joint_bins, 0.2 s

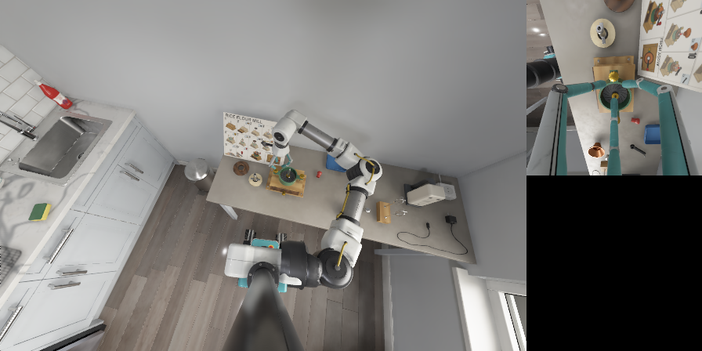R joints 87 28 -78 94 -93 100 -75, 496 -28 219, 0 0 -100, 77 -64 0, 36, tips 0 -25 199, 21 12 199, -21 12 200. Torso joints 436. Base. Camera 42 0 1078, 40 5 -91, 11 -99 0

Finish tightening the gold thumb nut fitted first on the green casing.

121 128 124 128 122 121 114 53 128 128 128 128 128 128 128 128 128 128 128 128 128
